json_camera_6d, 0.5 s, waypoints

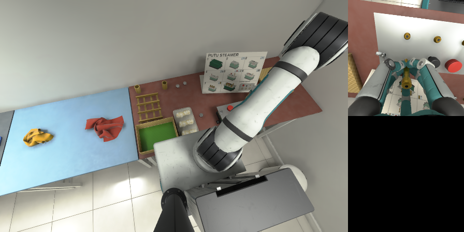R 512 -99 914, 0 43 90, -84 -50 24, 11, tips 0 -12 146, 13 -4 146, 8 12 147, -8 11 146, -12 -4 147. Base. Camera 936, 0 -43 -90
{"arm": {"position": [0.512, -0.099, 0.914], "rotation": [-0.550, 0.755, -0.357, -0.835, -0.496, 0.238], "gripper": 0.011, "thumb": [0.000, -0.012, 0.146], "index": [0.013, -0.004, 0.146], "middle": [0.008, 0.012, 0.147], "ring": [-0.008, 0.011, 0.146], "little": [-0.012, -0.004, 0.147]}, "base": [0.000, 0.000, 0.000]}

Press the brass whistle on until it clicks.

{"arm": {"position": [0.513, -0.095, 0.926], "rotation": [-0.550, 0.756, -0.355, -0.835, -0.496, 0.238], "gripper": 0.018, "thumb": [0.000, 0.012, 0.130], "index": [-0.016, 0.006, 0.122], "middle": [-0.012, -0.017, 0.120], "ring": [0.011, -0.016, 0.120], "little": [0.021, 0.007, 0.120]}, "base": [0.000, 0.000, 0.000]}
